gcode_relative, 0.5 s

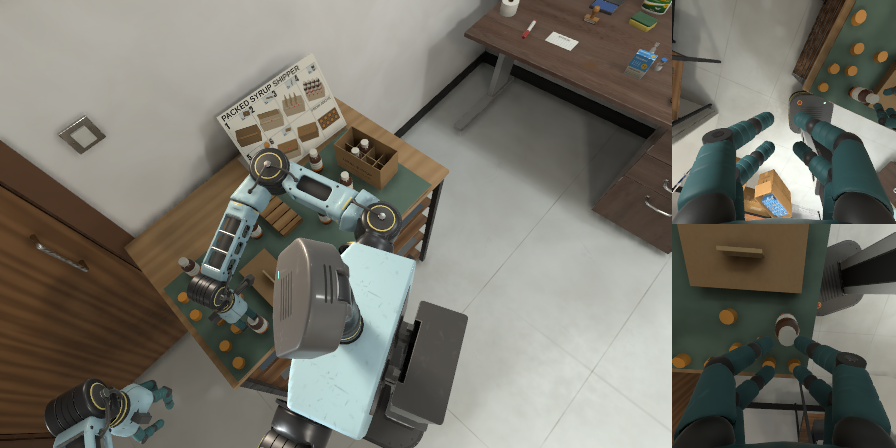R 378 18 168, -1 -1 -100, -95 32 0, 20, tips 18 -18 131, 19 18 131, -19 18 131, -19 -18 131. L 386 277 329, 0 0 -100, 0 -100 0, 20, tips 19 18 131, 19 -18 131, -19 -18 131, -19 18 131. Base. Camera -62 119 1148, 27 -39 -88, -92 -36 -12

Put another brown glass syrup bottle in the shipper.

T1 G91 G1 X0.8 Y4.7 Z-3.0 A0.0 B0.0 C0.0 S20.2
T2 G91 G1 X-0.1 Y-0.3 Z0.1 A0.0 B0.0 C0.0 S19.8
